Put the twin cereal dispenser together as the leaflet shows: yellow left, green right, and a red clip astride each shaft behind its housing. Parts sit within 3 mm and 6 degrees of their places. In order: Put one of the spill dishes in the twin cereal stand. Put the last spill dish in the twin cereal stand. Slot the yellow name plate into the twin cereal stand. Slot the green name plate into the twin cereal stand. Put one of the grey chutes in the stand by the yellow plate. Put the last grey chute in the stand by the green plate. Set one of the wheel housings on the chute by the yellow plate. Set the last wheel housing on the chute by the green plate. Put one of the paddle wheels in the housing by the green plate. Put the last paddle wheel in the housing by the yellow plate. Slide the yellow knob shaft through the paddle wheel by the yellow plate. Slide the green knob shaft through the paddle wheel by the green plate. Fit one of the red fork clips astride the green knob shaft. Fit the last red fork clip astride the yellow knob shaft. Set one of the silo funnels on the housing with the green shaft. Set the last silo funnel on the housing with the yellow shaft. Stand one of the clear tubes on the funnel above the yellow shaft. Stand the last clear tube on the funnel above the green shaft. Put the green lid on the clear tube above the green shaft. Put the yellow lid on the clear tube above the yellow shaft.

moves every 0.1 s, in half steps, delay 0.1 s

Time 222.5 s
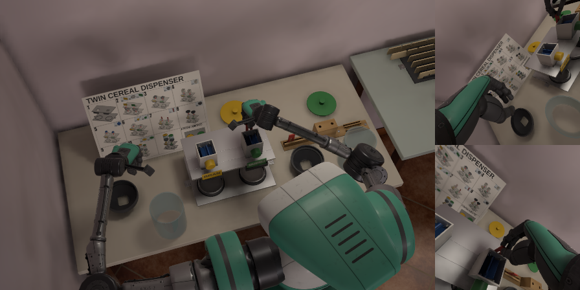C559 R518859486499600505472495596000t515540624i524554625m506553625r490543556l478542551e602843437 L429847438500600500483500401011t515466624i524440626m506440625r490460566l479461559e422809331

R503518499500500500500
R501522498
R501526498500500500500
R500528500
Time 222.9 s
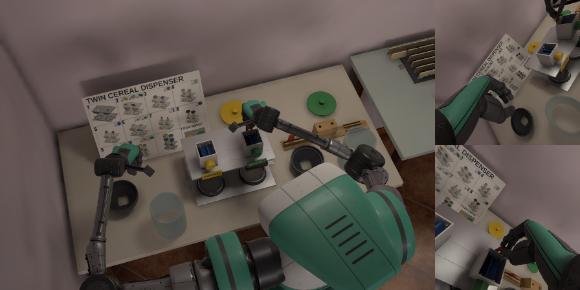C559 R518859485499600506472494596000t515540624i524554625m506553624r490543556l478542551e603844437 L429847437500600500483500401011t515466624i524440626m506440625r490460566l479461559e422809331

R502528501500500500500t502523489i497487494m500490495
R502530501
R503528499501500498500
hold
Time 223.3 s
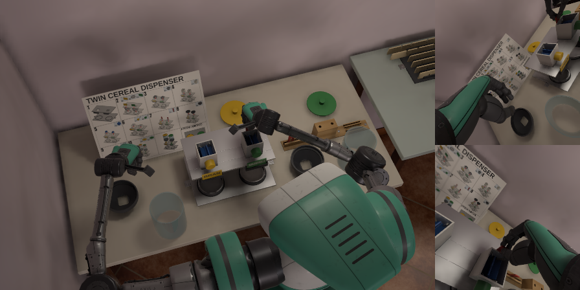C559 R517862485498600507472492596000t515540623i524553625m507553624r490543556l478542551e604845436 L429847437500600500483500401011t515466624i524440626m506440625r490460566l479461559e422809331

hold
hold
R504514502
R506510502t502518493i497491496m498492496
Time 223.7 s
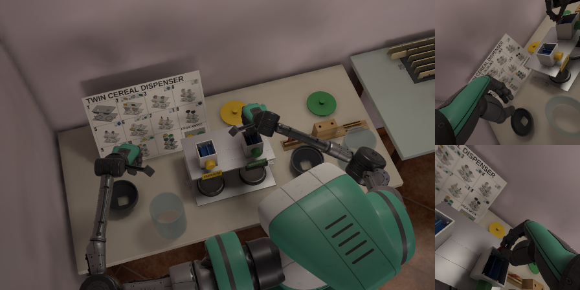C559 R518863485498600508472492596000t515540623i524553625m508554624r490543556l478542551e604845436 L429847437500600500483500401011t515466624i524440626m506440625r490460566l479461559e422809331

R504504502t500506498i499497499m499497499
R502496501t500499500i500501500m501500500
R501496503t500499500m501501500
R501496503t500499500i500502500m500502500
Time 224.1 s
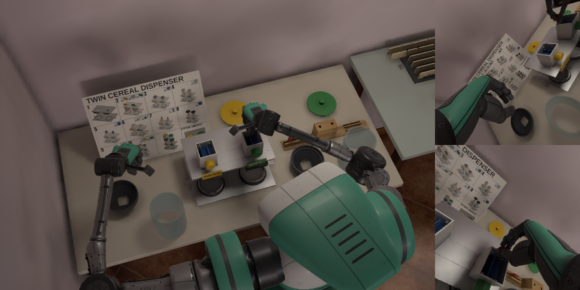C559 R518862485499600507472492596001t515538624i524555625m508555625r490543556l478542551e604845436 L429847438500600500483500401011t515466624i524440626m506440625r490460566l479461559e422809331

R500494500496500498500t500499500i500502500m500502500
R500492500492500499500t500497500i500503500m500503500
R499492502492500499500
R499492502492500499500i500503500m499503500r500499502l500500502
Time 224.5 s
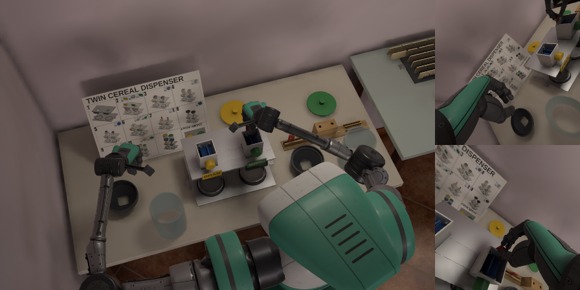C559 R518861486499600504472496596006t515536624i524557625m508557625r490543556l478542551e603844437 L429847438500600500483500401011t515466624i524440626m506440625r490460566l479461559e422809331

R500492500491500496500r500498506l501498505
R500492500491500496500t500499500r500498504l501497505
R499492502492500499500r500497504l501498505
R499494502492500499500r500498504l500500503
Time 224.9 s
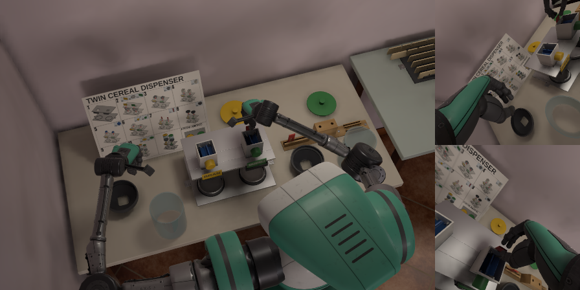C559 R518860486501600497472503596010t515535624i524560625m507560625r490541561l479540556e601842438 L429847438500600500483500401011t515466624i524440626m506440625r490460566l479461559e422809331

R500494500490500498500l500500503
R500492500490500498500
R500492500493502497500r500500502
R500494500493502497500r500501501
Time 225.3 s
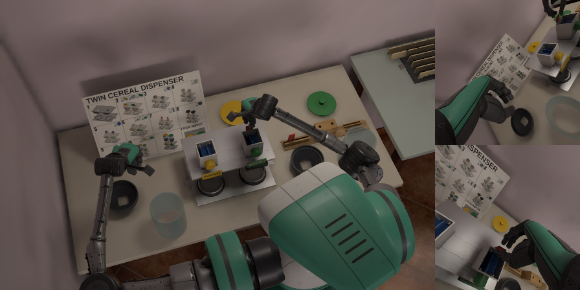C559 R518858486503599490472510596010t515534624i524560625m507560625r490539564l479539559e598841438 L429847438500600500483500401011t515466624i524440626m506440625r490460566l479461559e422809331

R501494498492500499500r500501501
R501494498492500499500
R501494498491500496500
R501494498491500496500
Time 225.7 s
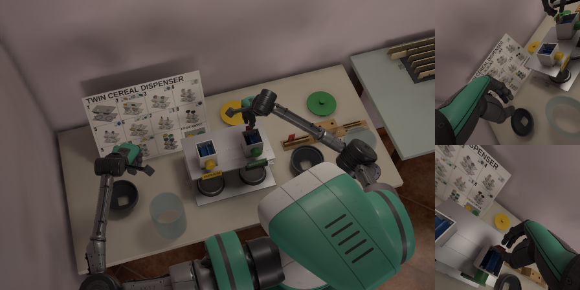C559 R518857485504599484473516595010t515534624i524560625m507560625r490540566l479539559e596839439 L429847438500600500483500401011t515466624i524440626m506440625r490460566l479461559e422809331

R501494498492500499500
R500496500494500499500
R500496500496500498500
R500498500498500499500
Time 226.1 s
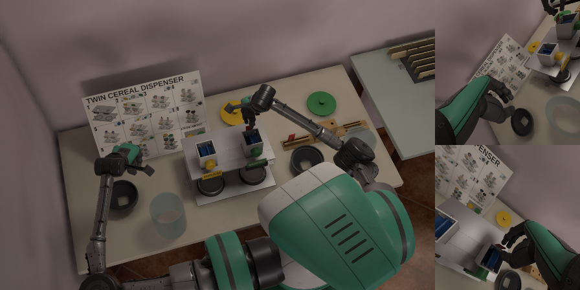C559 R518856485506598479473522594010t515534624i524560625m507560625r490540566l479539559e594838440 L429847438500600500483500401011t515466624i524440626m506440625r490460566l479461559e422809331

hold
hold
hold
R500506496
R499514493
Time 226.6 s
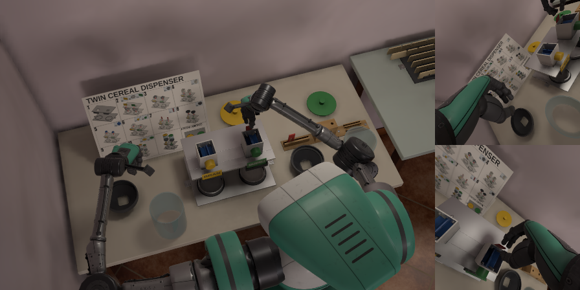C559 R518856484506597478473523594010t515534624i524560625m507560625r490540566l479539559e594837440 L429847438500600500483500401011t515466624i524440626m506440625r490460566l479461559e422809331

R500516496e507502499
R501512498500502500500
R503508499
R503508499
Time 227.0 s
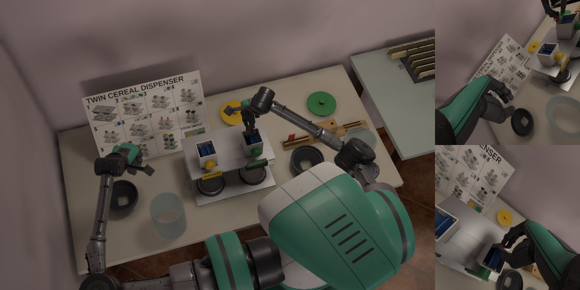C559 R518859484506597478474522594010t515534624i524560625m507559624r490540566l479539559e595838439 L429847438500600500483500401011t515466624i524440626m506440625r490460566l479461559e422808331

R503508499m499502501
Rt500499501i500502501
Rm499503502
hold
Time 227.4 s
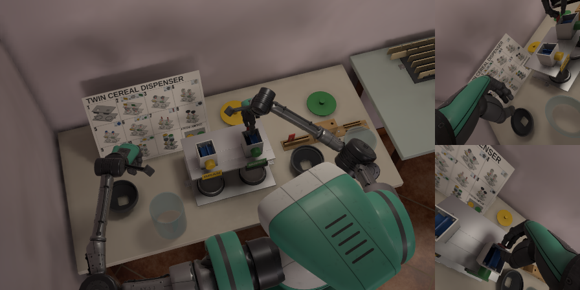C559 R518859484506598479474522594010t515533624i524558625m506558624r490540566l479539559e595838439 L429847438500600500483500401011t515466624i524440626m506440625r490460566l479461559e422809331

Ri500503501m500504502
R501512498
R502518496i500504501m501504502
R503524497m501505503
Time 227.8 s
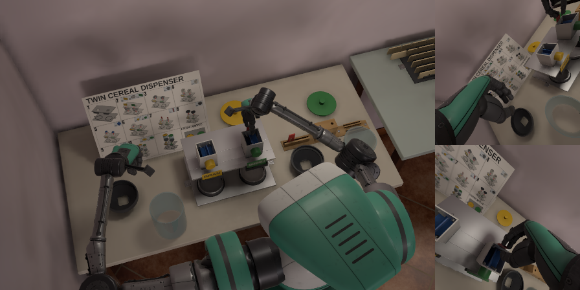C559 R518859484505598479474522594010t515533625i523558625m505558624r490540566l479539559e595838439 L429847438500600500483500401011t515466624i524440626m506440625r490460566l479461559e422809331

R503528497i501505502m501506503
R503526497
Ri501505502m501507503
Rm501507503
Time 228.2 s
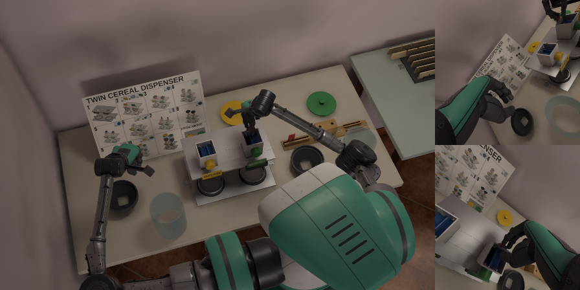C559 R518861483505598480474521594010t515533625i523559625m506558624r490540566l479539559e596839439 L429847438500600500483500401011t515466624i524440626m506440625r490460566l479461559e422809331

Rm501508503
Ri501505501
R503524497i501505501
R503530497m500508504
R503532497i501505502
R503532497m500508504
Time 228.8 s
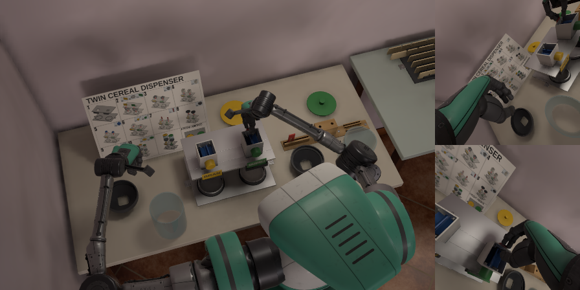C559 R518862483505598480474521594011t515533625i524560625m507559624r490540566l479539559e596840438 L429847438500600500483500401011t515466624i524440626m506440625r490460566l479461559e422809331

hold
Ri501504501
hold
hold
R503524499i501503500
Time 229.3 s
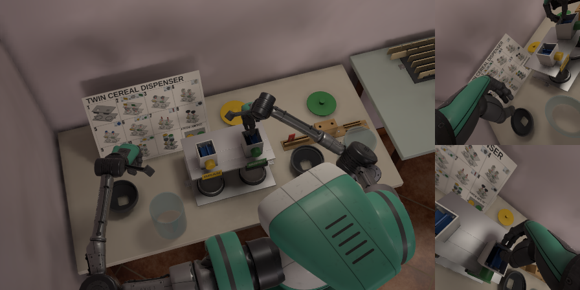C559 R518864483505598480474521594012t515533625i524561626m506560625r490540566l479539559e596841438 L429847438500600500483500401011t515466624i524440626m506440625r490460566l479461559e422809331

R503530497
R503532497
R504532495m500508504
R504532495
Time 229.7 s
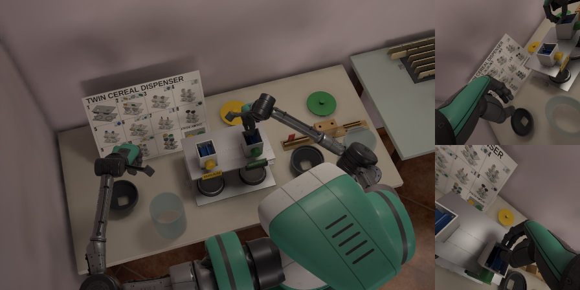C559 R518865483505598480474521594011t515533625i524560625m506560625r490540566l479539559e597841438 L429847438500600500483500401011t515466624i524440626m506440625r490460566l479461559e422809331

Rm500508504
hold
Ri500504502m501509505
R504524495m501510505
R504514495
R503502497
